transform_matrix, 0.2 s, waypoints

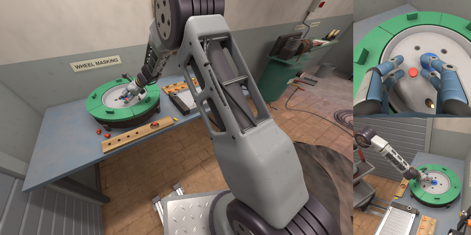R 918 425 124, 16 74 -66, 98 -20 1, 34, tips 18 -25 147, 18 25 147, -18 27 147, -18 -26 146. Base. Camera 303 181 551, 69 -8 -72, -11 -99 0
matrix: 0.128 0.979 0.160 0.918 0.643 -0.204 0.738 0.425 0.755 0.009 -0.656 0.124; gripper: 0.034; thumb: 0.018 -0.025 0.147; index: 0.018 0.025 0.147; middle: -0.018 0.027 0.147; ring: -0.018 -0.026 0.146
base: 0.000 0.000 0.000

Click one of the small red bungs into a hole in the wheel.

matrix: 0.133 0.981 0.143 0.919 0.688 -0.195 0.699 0.427 0.713 0.005 -0.701 0.125; middle: -0.018 0.026 0.147
base: 0.000 0.000 -0.001
